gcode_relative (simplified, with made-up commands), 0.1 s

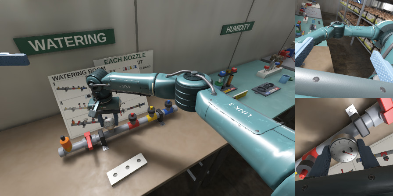R 547 17 110, 0 -1 -100, 17 98 -1, 49. L 362 141 449, -8 -99 -7, -100 8 0, 110. Base. Camera 113 -24 549, 77 -22 -60, -28 -96 0

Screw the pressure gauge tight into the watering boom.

T1 G91 G1 X0.0 Y0.0 Z0.0 A0.0 B0.0 C-9.5 S41.5
